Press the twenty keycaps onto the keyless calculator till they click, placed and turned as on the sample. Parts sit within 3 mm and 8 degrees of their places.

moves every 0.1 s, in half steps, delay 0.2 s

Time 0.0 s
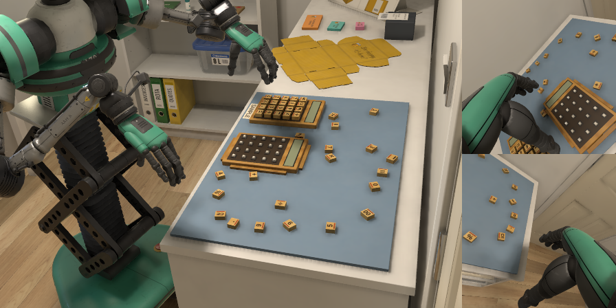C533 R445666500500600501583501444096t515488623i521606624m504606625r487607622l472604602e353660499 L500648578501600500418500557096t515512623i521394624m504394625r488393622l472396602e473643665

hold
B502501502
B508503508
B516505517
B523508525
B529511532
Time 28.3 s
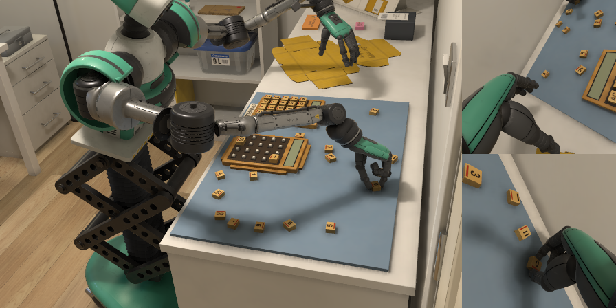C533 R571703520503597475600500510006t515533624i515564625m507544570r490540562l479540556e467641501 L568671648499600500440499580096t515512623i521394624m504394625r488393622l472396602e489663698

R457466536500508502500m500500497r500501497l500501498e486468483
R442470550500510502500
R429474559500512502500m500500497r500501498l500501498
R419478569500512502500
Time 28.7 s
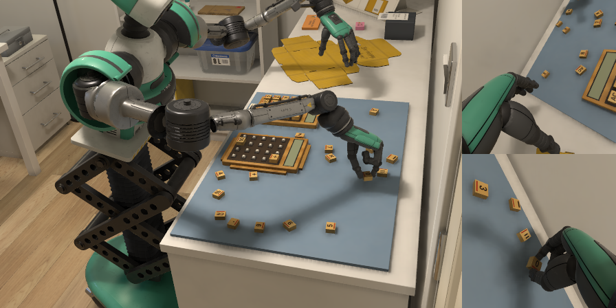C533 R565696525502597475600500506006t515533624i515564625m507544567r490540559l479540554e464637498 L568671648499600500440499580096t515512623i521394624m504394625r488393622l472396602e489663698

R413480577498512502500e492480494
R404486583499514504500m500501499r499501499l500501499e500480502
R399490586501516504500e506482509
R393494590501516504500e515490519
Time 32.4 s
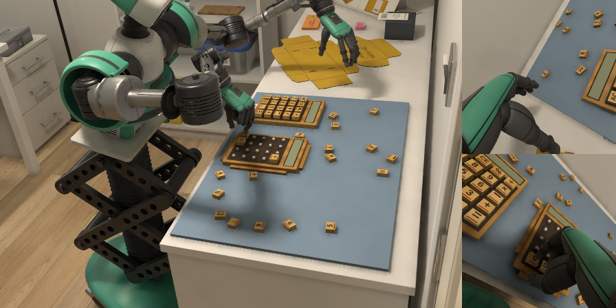C533 R488693587484599504593516467015t514526625i515568626m506544569r490541563l478540556e471629509 L568671648499600500440500580096t515512623i521394624m504394625r488393622l472396602e489663698

R498518500m500500502r500499501l500500501
R498522498m500500502r500499501
R498526498m500500502
R496526501i500503501m500500502r500500501
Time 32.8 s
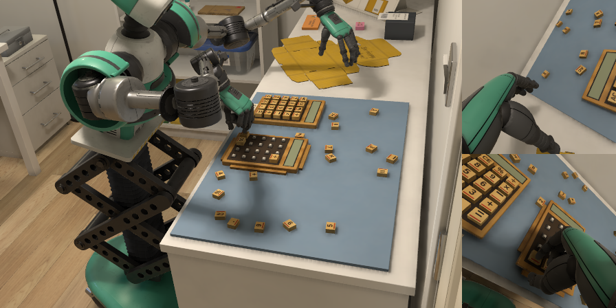C533 R488695588485599506593516468014t514526625i515567625m506544572r490541565l479539559e471630508 L568671648500600500440500580096t515512623i521394624m504394625r488393622l472396602e489663698

R492522502
R490506502i499507502
R492490502i499507502
R498478500i499506502
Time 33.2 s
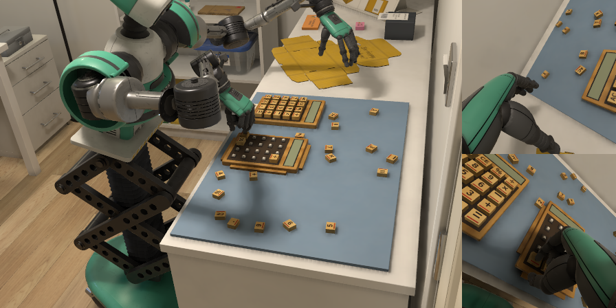C533 R489695587486599506593515467012t514526625i515563624m507544574r490540566l479539559e471630508 L568671648500600500440499580096t515512623i521394624m504394625r488393622l472396602e489663698

R503470497i500503501
R502478498i500499500
Ri500497499
Ri500497499
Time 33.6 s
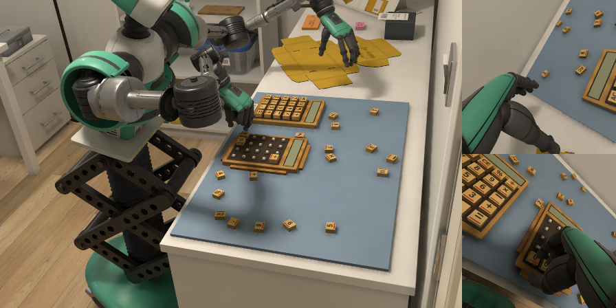C533 R488692588484599506593517468016t514526625i515571626m507544574r490540566l479539559e471629508 L568671648499600500440500580096t515512623i521394624m504394625r488393622l472396602e489664698

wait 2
Li499500500m500507500r500502500
Li497500500m500533494r500520501l501508504
Li495500500m501556473r501552487l503537506
Li495500500m502552457r502563457l507561486
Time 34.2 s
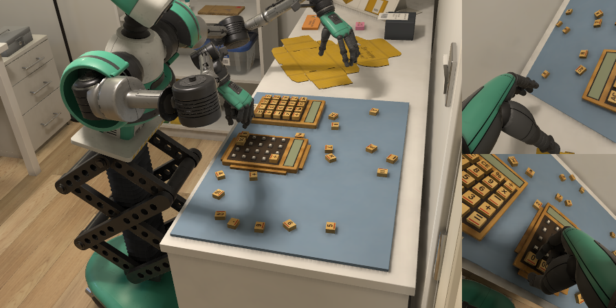C533 R488691587484598506593517468015t514526625i515568625m507544574r490540566l479539559e470629508 L568671648500600500440500580096t515512623i521394624m504395625r488394622l472396602e489663698

Lm502529460r502543447l506555457
Lm501509477r502515460l505527453
Lm500502491r501502486
Lm500500494r500500498l500499491
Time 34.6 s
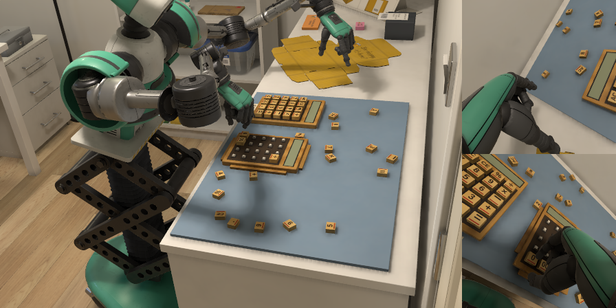C533 R488691588484598506593517468015t514526625i515568625m507544574r490540566l479539559e470629508 L568671648499600500440499580072t515512623i515395624m506455586r489459584l478457590e489663698

Lr500500497l500500497
hold
R502498498 Lt500497501i500508502l500500499
R502488491500498500500 L500498500t500492502i500514502
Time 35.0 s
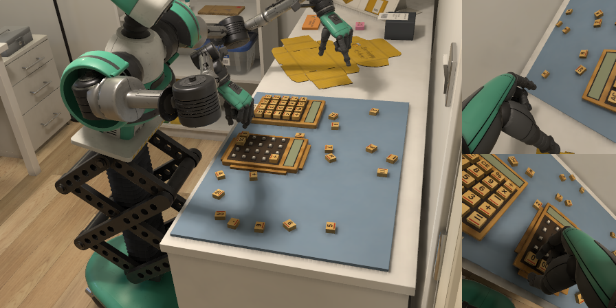C533 R488691588484598506593517468015t514526625i515568625m507544574r490540566l479539559e470629508 L568671648499600500440499580072t515512623i515395624m506456575r490460569l479461561e489663698

R502478483500496498500 L500496500t500489501i500516501
R503476467500492498500e473482463 Lt500489501i500512500
R505476450500492498500 Lt500490500i500510500
R507476433499490496500 Lt500490500i500512500
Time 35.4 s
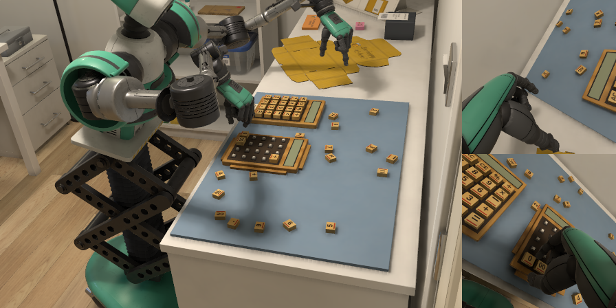C533 R489688586484599505594517469015t514526625i515568625m507544574r490540566l479539559e469628506 L568671648499600500440500580058t515505625i515408626m506456574r490460566l479461560e489663698

R508480418499488496500 Lt500490500i500512500
R511480405499486496500 Lt500490500i500511500
R513480393499486496500 Lt500491500i500505500
R512482382499486496500e378508421 Lt500491500i500504500
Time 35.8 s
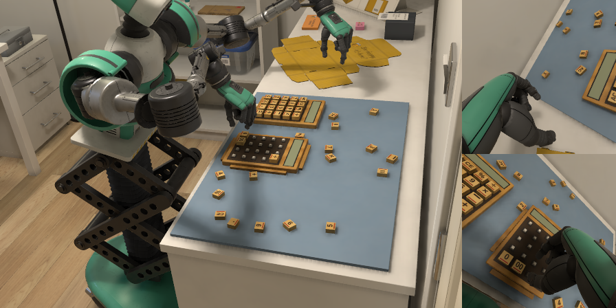C533 R490684573486599504596515476015t514526625i515568625m507544574r490540566l479539559e458626492 L568671648499600500440500580038t515493625i515422626m506456574r490460566l479461560e489663698

R513484374497484495500e365514430 Lt500491500
R515484367497482495500e361520445 Lt500499499i500506499r500500499
R516484361499482494500e360526462 Lt501489498i502515497m500500498r500500498l500500498
R515486359499484496500e374522477 Lt500497500i499500500m500500501r500500499l501500500
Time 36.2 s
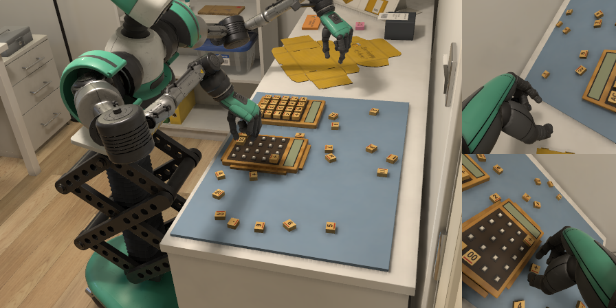C533 R493680549489599502598512487015t514526625i515568625m507544574r490540566l479539559e433628475 L568671648499600500440500580025t515482625i515428626m506456574r490460566l479461560e489663698

R515486357499484494500 Lt500490499i500506499m500500499l500500499
R517486359499482494500 L500498500t499502500i498492501m500500501r500500501l500500501
R516488361499482494500 Lt499502500
R515488367499482494500 Lm500500501
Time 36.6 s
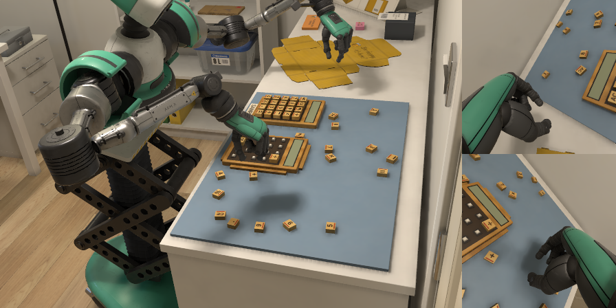C533 R497677519492600501600508499015t514526625i515568625m507544574r490540566l479539559e407633470 L568671648500600500440500580015t516475624i516434625m506456574r490460565l479461559e489663698

R515490374499484496500
R513490384499484496500 Li500499500
R512490397499486496500
R510490410499486496500
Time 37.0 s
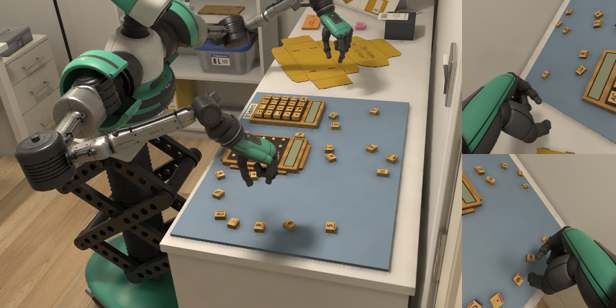C533 R500675491496600501599504511015t514526625i515568625m507544574r490540566l479539559e396635470 L568671648499600500440500580019t515477624i515430625m506456574r490460566l478461559e489663698

R509492422499488496500
R506492437499490496500
R504492452499492496500
R503490469500494498500
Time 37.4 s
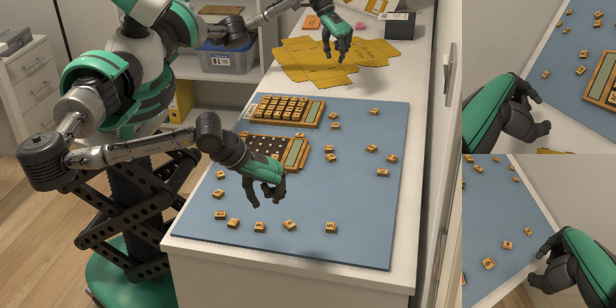C533 R503673472498600501598502521015t514526625i515568625m507544574r490540566l479539559e398635470 L568671648500600500440500580019t515477624i515429625m506456574r490460566l478461559e489663698

R502492481500496498500
hold
R500498498
hold
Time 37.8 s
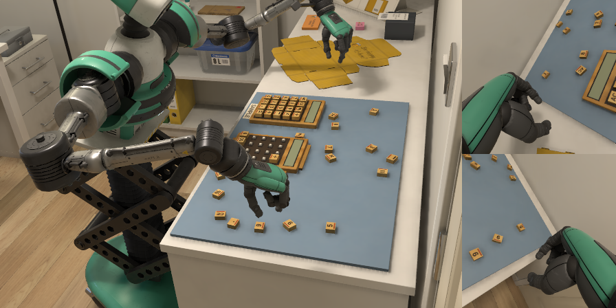C533 R504671464500600501597500526015t514526625i515568625m507544574r490540566l479539559e399635470 L568671648500600500440499580019t515477624i515429625m506456574r490460566l478461559e489663698

hold
L500500498
L500502490498506500500
L498504472498512500500e510500492
L498508453496520501500e517496486
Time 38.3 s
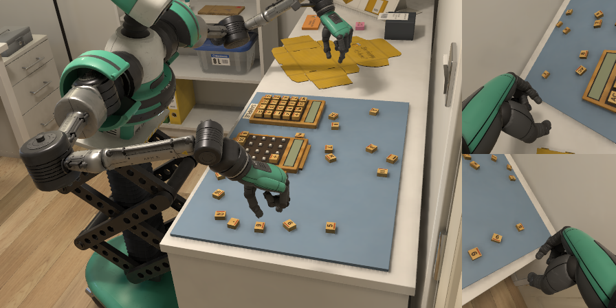C533 R504671464500600500597499526015t514526625i515568625m507544574r490540566l479539559e399635470 L568671648499600500440500580019t515477624i515429625m506456574r490460566l478461559e489663698

L496510435496528501500e524494480
L492512420496534501500e529490473
L489512408496538501500e534486468
L486508403494540501500e537480465
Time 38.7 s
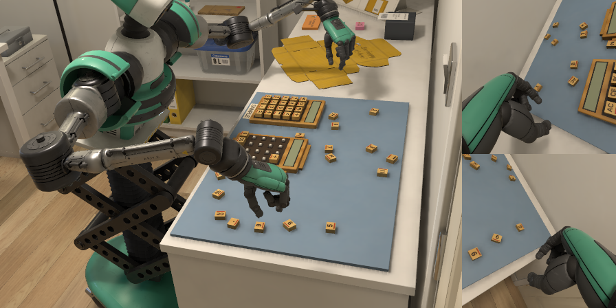C533 R504671464500600500597499526015t514526625i515568625m507544574r490540566l479539559e399636470 L567673637498600498455501589019t515477624i515429625m506456574r490460566l478461559e492663695

L484508401496542501500e539476463
L481506406498544498500e536470461
L480504412498542498500e534464461
L481502424500536498500e531462464
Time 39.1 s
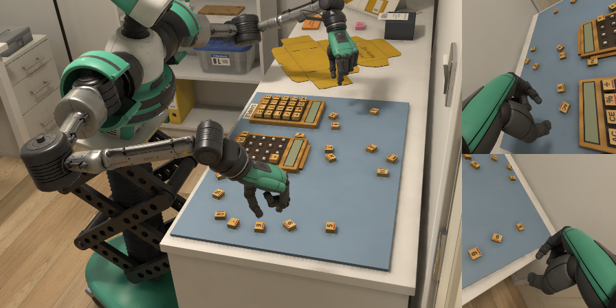C533 R504671464500600500597500526015t514526625i515568625m507544574r490540566l479539559e399636470 L564675617497600497483503598019t515477624i515429625m506456574r490460566l478461559e500659687

L484504438502532498500e526462470
L489502449503528495500e521462473
L491500461503522495500e516466478
L492498473501516496500e511474483
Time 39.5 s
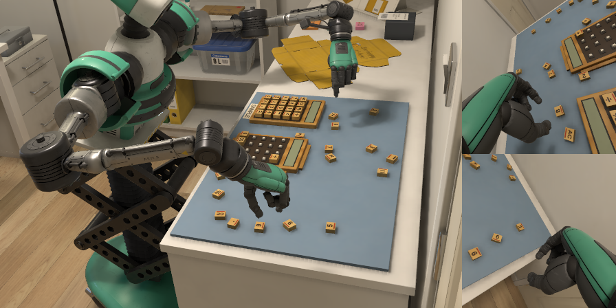C533 R504671464500600500597500526015t514526625i515568625m507544574r490540566l479539559e399636470 L561676602498600498509502600019t515477624i515429625m506456574r490460566l478461559e507651679

L494500483502510498500e508482488
L498500492500506500500e505488493
L500502498500502500500
hold
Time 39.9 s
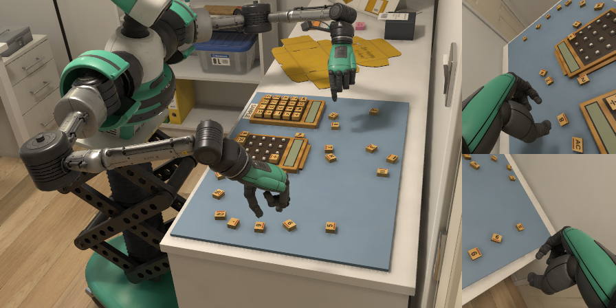C533 R504671464500600500597499526015t514526625i515568625m507544574r490540566l479539559e399635470 L560676596500600500520500598019t515477624i515429625m506456574r490460566l478461559e509645676

R500498500
hold
L500502500
L500518500
L498536500
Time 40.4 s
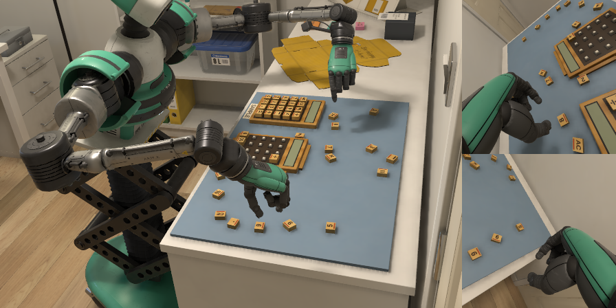C533 R504671464500600500597499526015t514526625i515568625m507544574r490540566l479539559e399635470 L560676596500600500520500598019t515477624i515429625m506456574r490460566l478461559e509644675

L498550500
L498554498
L498556498
L498552498
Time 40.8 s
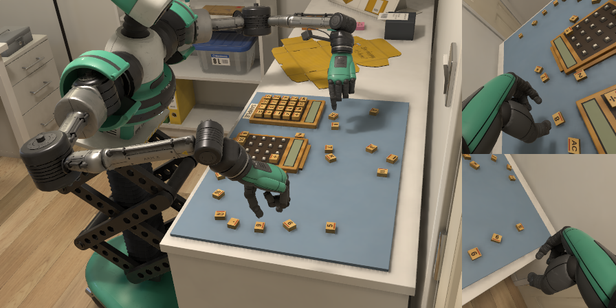C533 R504671464500600500597499526015t514526625i515568625m507544574r490540566l479539559e400635470 L560684596500600500520500598019t515477624i515429625m506456574r490460566l478461559e509647676

L500542500
L500530500
L498516500
hold
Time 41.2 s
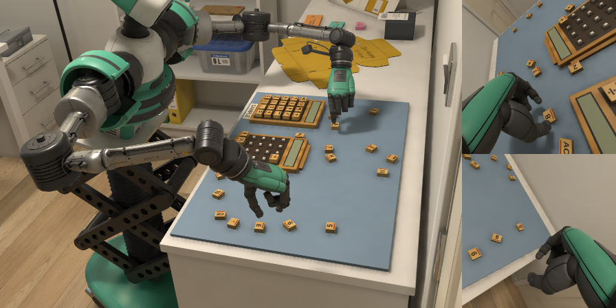C533 R504671464500600500597499526015t514526625i515568625m507544574r490540566l479539559e400635470 L560694596500600500520500598019t515477624i515429625m506456574r490460566l478461559e508652676

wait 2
L500500500
hold
L504502501
L507506505500502500500
L505512503
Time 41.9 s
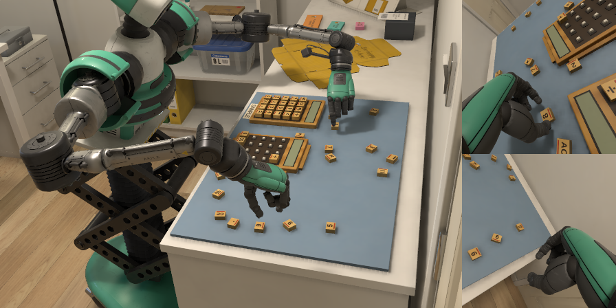C533 R504671464500600500597499526015t514526625i515568625m507544574r490540566l479539559e399635470 L560696596500600500520500598019t515477624i515429625m506456574r490460566l478461559e508652676

L502518502
L500522500
L498518500t500497500i500502500
L498510500t500495500i500504500e500496502
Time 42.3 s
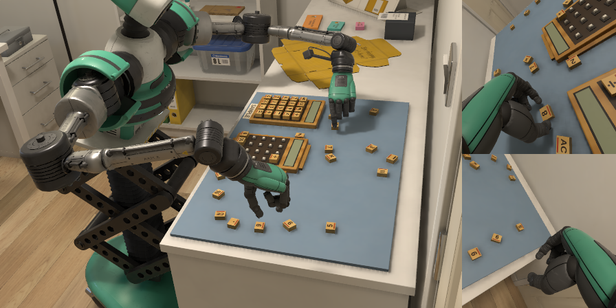C533 R504671464500600500597499526015t514526625i515568625m507544574r490540566l479539559e399635470 L561698596500600500521500598019t515477624i515429625m506456574r490460566l478461559e508653675

L500504500
Lt500496500i500504500
Lt500497500i500504500
Lt500497500i500504500
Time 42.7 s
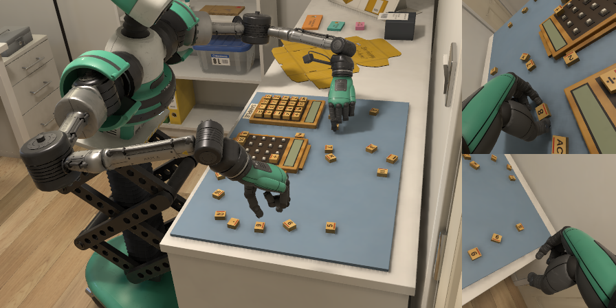C533 R504671464500600500597499526015t514526625i515568625m507544574r490540566l479539559e400635470 L561701596500600500521500598014t515473624i515432625m506456574r490460566l478461559e508653675

Lt500499500i500501500
Lt501494498i501506498m500500499r500500499l500500499
Lt501489497i502511497m500500497r500500497l501500497
Lt501487496i502513496
Lm500500497r500500497
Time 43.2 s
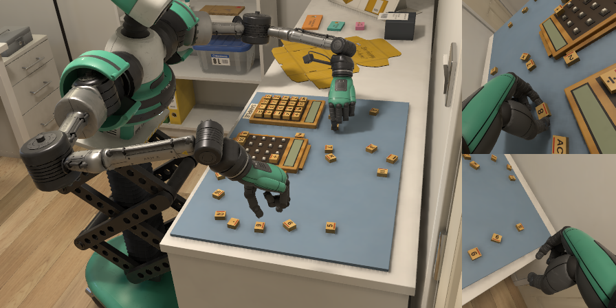C533 R504671464500600500597499526015t514526625i515568625m507544574r490540566l479539559e400635470 L561701596500600500521500598010t515471624i516435625m506456574r490460566l478461559e508653675

Lt501487496m500500497r500500497l501499498
L496492499m500500497l501499498
L484470493t501488497m500500497r500500497l500500498
L467450483502502500500i501513496m500500497r500500497l500500498
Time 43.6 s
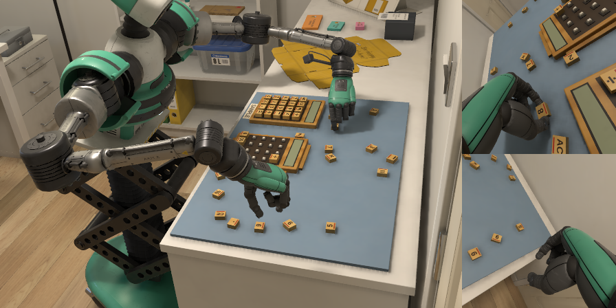C533 R504671464500600500597499526015t514526625i515568625m507544574r490540566l479539559e400635470 L561701596500600500521500598009t515470624i516435625m506456570r490460562l479460556e508653675

L440446471502506500500
L417454457502508500500m500500497r500499497l500499498
L396468448502508500500
L384478442502506500500e499492504
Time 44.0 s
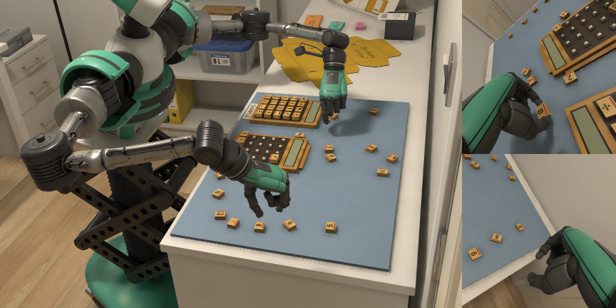C533 R504671464500600500597499526015t514526625i515568625m507544574r490540566l479539559e400635470 L551692592500600501523499597010t515470624i515435625m506456566r490460559l479460553e508651677

L380490441502508500500m500499498r499499499l500499499e503494497
L384498442500508500500e507498486
L396512450500508502500
L415518458500506502500r500498499
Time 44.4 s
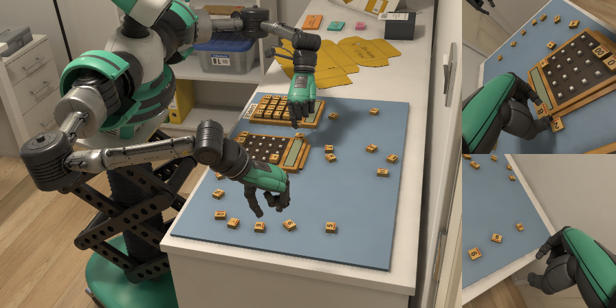C533 R504671464500600501597499526015t514526625i515568625m507544574r490540566l479539559e400635470 L528689580502600503528496596010t515470624i515435625m506456564r490459557l478459552e507649678

L440526471502504502500
L463526482
L484516493500502500500
L496504499
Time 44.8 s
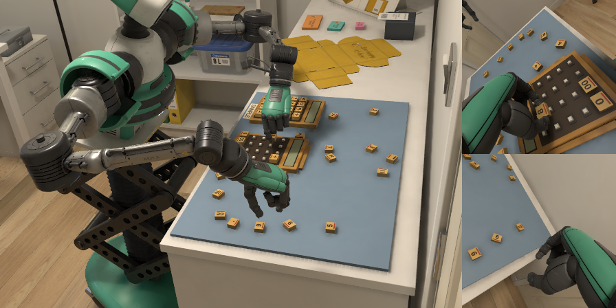C533 R504671464500600500597499526015t514526625i515568625m507544574r490540566l479539559e400635470 L512693572501600505532495595010t515470624i515435625m506455563r490457556l478458551e509651674

hold
hold
L502506500
L504512499t501490498i502509498
L502512500t500497499i500503499
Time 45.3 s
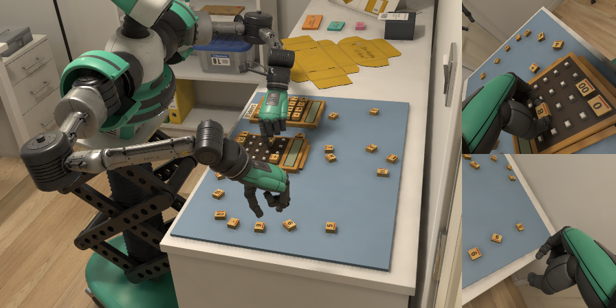C533 R504671464500600500597499526015t514526625i515568625m507544574r490540566l479539559e400635470 L511694572501600504533495594010t515470624i515435625m506455563r490457556l478459551e509652673

L500506500t500501500i500499500
L500502500i500499500
Lt500502500i500498500
Lt500502500i500498500
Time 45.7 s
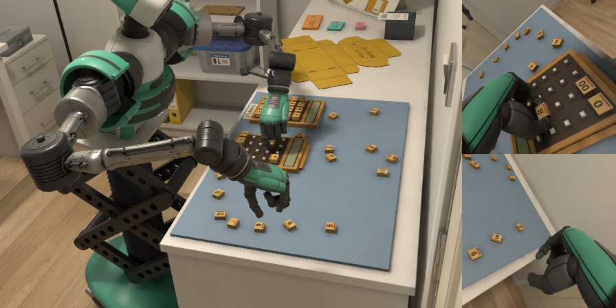C533 R504671464500600500597499526015t514526625i515568625m507544574r490540566l479539559e400635470 L511696571501600504533496594012t515472624i515434625m506455563r490457556l478459551e509653673

L500498500t500502500
L500488500502500500500t500502500m500501503r500501502l500501502
L500476500506500499500t500502500i500499500m500500506r500503503l500501504
L502476510511500495500t500502500m500500506r500502506l500501503
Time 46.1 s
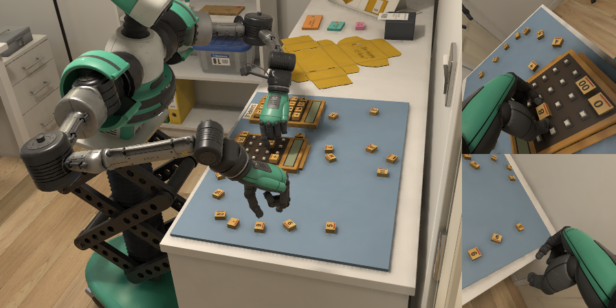C533 R504671464500600500597499526015t514526625i515568625m507544574r490540566l479539559e400635470 L511696571501600504533495594015t515474624i515432625m506455563r490457556l478459551e509653673

L505482521513500495500i500499500m500500503r500501504l501502503
L508492525513500495500m500500502l501502503
L507498521511500495500m500500502r500500502l501501503
L503504512r500500502
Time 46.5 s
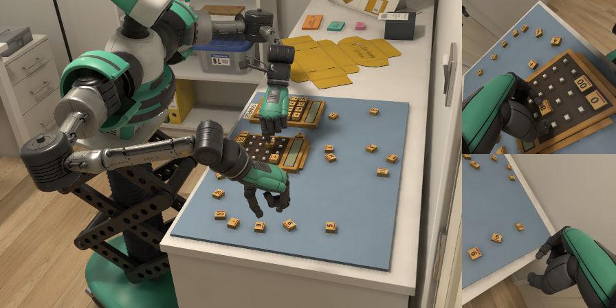C533 R504671464500600501597499526015t514526625i515568625m507544574r490540566l479539559e400635470 L512692574504599512532487594017t515476624i515431625m506456569r490460562l478461556e510650672

L501508504m500500502r500500502l500500502
L500514500m500500502r500500502
L500518500m500500502r500500502
L500522502i500499501m500500502r500500502
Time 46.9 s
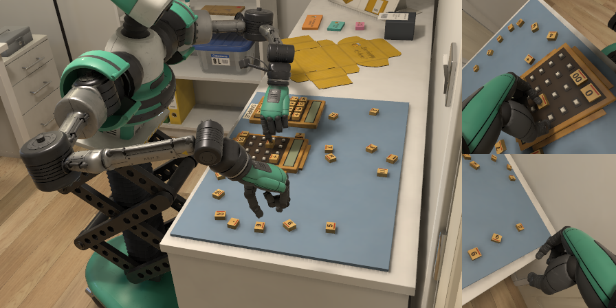C533 R504671464500600500597499526015t514526625i515568625m507544574r490540566l479539559e400635470 L513693577506599516532483593017t515476624i515431625m507456571r490460564l479461558e510650672

L501526504i499497501e498502502
L501526504m500500502
L502522508i499493502
L502508508i499492503
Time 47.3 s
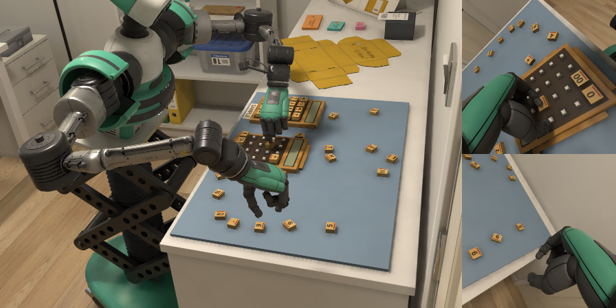C533 R504671464501600500597499526015t514526625i515568625m507544574r490540566l479539559e399635470 L512694576506599514532485593015t515476624i515435624m507456573r490460566l478461559e510650673

L502492508i499491503
L500480502i499491502
L499472496i500493501
L497478497i500501500
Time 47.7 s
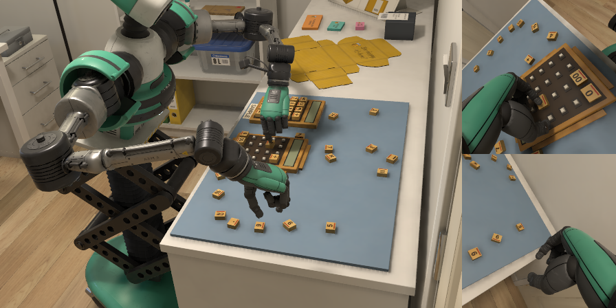C533 R504671464500600500597500526015t514526625i515568625m507544574r490540566l479539559e400635470 L513693577505599515532484593018t515476624i515429626m507456574r490460566l478461559e510649673

L498490498i500504499
hold
Li500503499
L502498500500496500500t500501501i501500500
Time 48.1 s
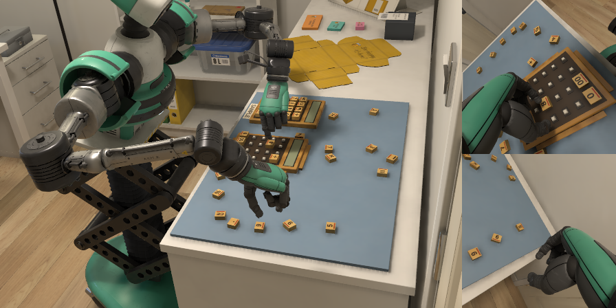C533 R504671464501600500597499526015t514526625i515568625m507544574r490540566l479539559e400635470 L512689576506599516532483593019t515476624i515428626m507456574r490460566l478461559e510648672

L507484503498482500500t500501500
L514470507496464501500i500499500
L525468513494442501500
L535474519492426500500e485480540
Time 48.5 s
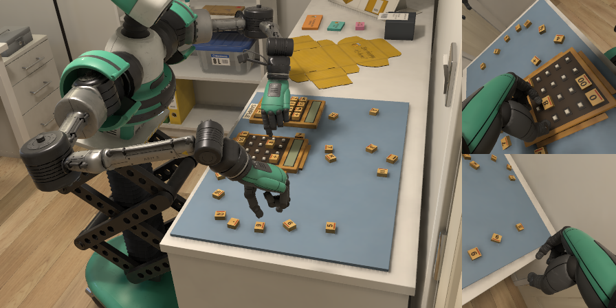C533 R504671464500600501597499526015t514526625i515568625m507544574r490540566l479539559e399635470 L513687576504599515524484596019t514477624i516429626m507456574r490460566l478461559e510647672

L544484523491414498500e483482541
L548494524491408496500e484488537
L548506524491404496500
L547518524490404494500
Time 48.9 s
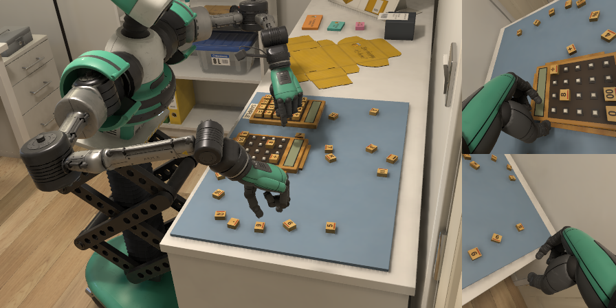C533 R504671464500600501597499526015t514526625i515568625m507544574r490540566l479539559e400635470 L521683580497599510470490595019t514477624i515429625m507456574r490460566l478461559e507644680

L542530521492412494500
L535540519494422493500
L523550513497440495500
L514554507499456494500e507520478
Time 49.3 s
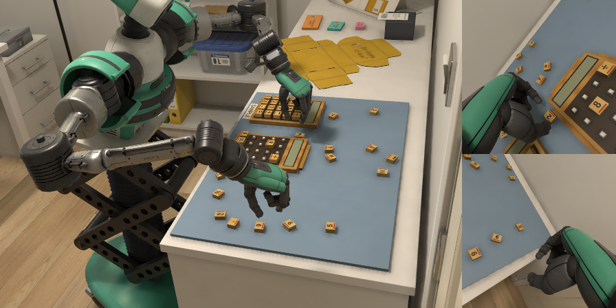C533 R504671464500600500597499526015t514526625i515568625m507544574r490540566l479539559e400636470 L530687584497600501418497557019t514477624i515429625m507456574r490460566l478461559e506645683

L505538503501476496500
hold
hold
hold
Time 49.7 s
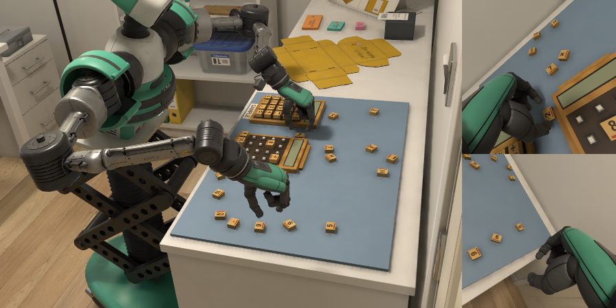C533 R504671464500600500597499526015t514526625i515568625m507544574r490540566l479539559e399635470 L533696586500600500406500533019t514477624i515429625m507456574r490460566l478461559e507649680

L498512500
L496524501500502502500
L496528501
L498522500t501498500i500503500
L500512500t501496500i500505500
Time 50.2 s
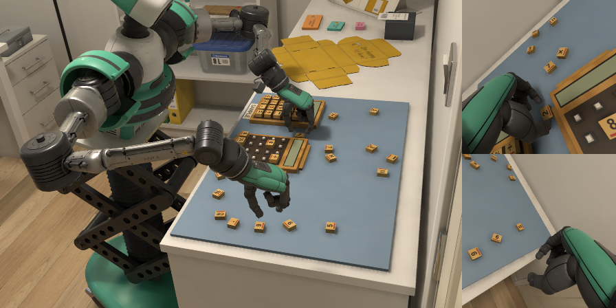C533 R504671464500600500597499526015t514526625i515568625m507544574r490540566l479539559e400635470 L533698586500600500406500534019t514477624i515429625m507456574r490460566l478461559e507650680

L500504500i500505500
Lt500496500i500505500
Lt500497500i500505500
Li500505500
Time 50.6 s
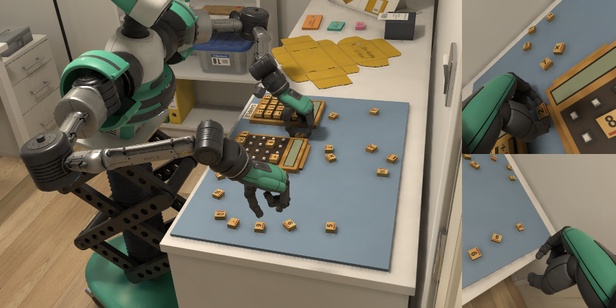C533 R504671464500600500597499526015t514526625i515568625m507544574r490540566l479539559e400635470 L533701586500600500406499534014t515474624i515433626m507456574r490460566l478461559e506651680

Lt500499500i500503499
Lt500493498i501508497m500500498r500500498l501499499
Lt501487497i502512496m500500497r500500497l501499497
Lt501486496i502513496
